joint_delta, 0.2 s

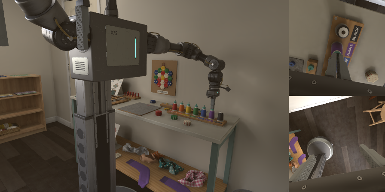R joints -18 134 22 108 -72 38 131, 423 -471 1249, 0 0 -100, 0 -100 0, 110. L joints 75 79 -98 93 -67 -4 103, 381 593 899, 1 1 -100, 0 -100 -1, 4. Torso joints 819. Base. Camera 721 -604 1226, -60 77 -22, 79 62 2

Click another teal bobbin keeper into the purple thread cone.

R499504502497500503500500 L501500502500493505499496 T499 B500500500
